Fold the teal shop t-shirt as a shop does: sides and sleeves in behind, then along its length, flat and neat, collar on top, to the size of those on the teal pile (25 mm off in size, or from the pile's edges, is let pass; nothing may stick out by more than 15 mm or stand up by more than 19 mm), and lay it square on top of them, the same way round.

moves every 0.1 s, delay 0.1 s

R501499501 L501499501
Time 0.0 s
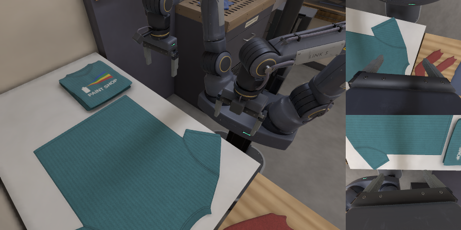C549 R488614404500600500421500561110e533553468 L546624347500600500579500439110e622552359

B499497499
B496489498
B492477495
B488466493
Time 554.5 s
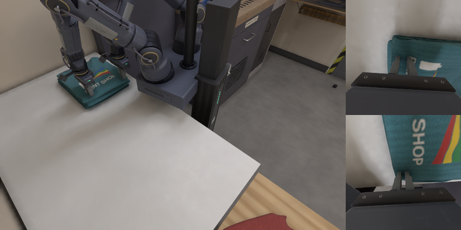C549 R431678473500600500428500569009e465556505 L393678440501600499428501569019e419552410

hold
hold
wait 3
R501501500
R501501500500500501500 L501500501501500500500
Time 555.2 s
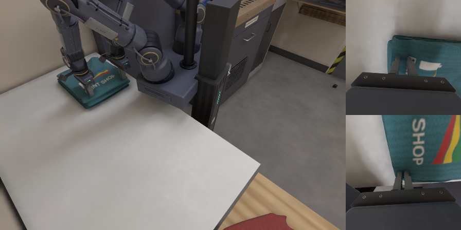C549 R431678473501600500428501569006e464556505 L393678440501600499428501569019e419552410

R501502500 L500501501
R502502500 L500502500
R502503500 L501503500500500501500
R501504500
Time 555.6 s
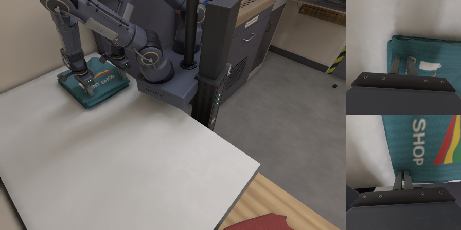C549 R431679473500600500428500569006e465556505 L393678440501600500428500569019e419553409

L501502501
R502503500 L501503500
R502503500 L501503500
hold
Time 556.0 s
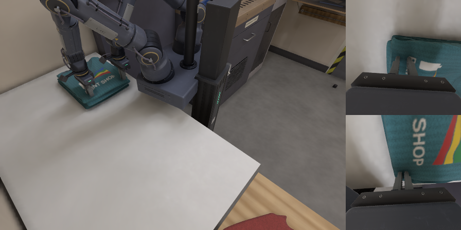C549 R431679473500600500428500569006e464557504 L393679440500600500428500569019e418553410

hold
R502500500 L501500500
R502498500 L501498500
R502495500 L502495501
R502491501 L502491501
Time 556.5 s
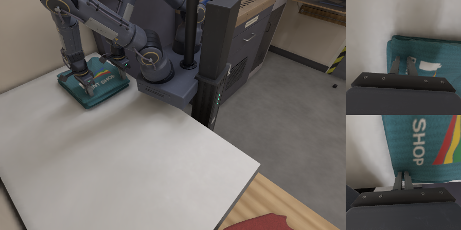C549 R431679473500600500428500569006e465556504 L393678440500600500428500569019e419552409

R502487501 L501487500
R501485500 L501485500500500499497
R500483500 L501483500
R499482501500500500497 L500483501500500500494
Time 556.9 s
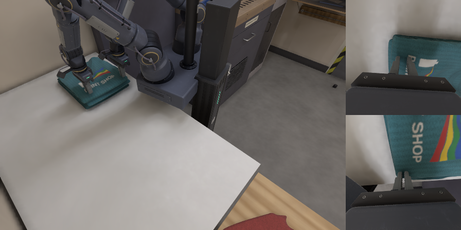C549 R431673473500600500428500569006e467553506 L393673441501600500428500569019e422550409

R495480503 L496481503
R491480505500500500494 L493480505500500500495
R487479507 L490479505
R486480507 L489480506500500500494
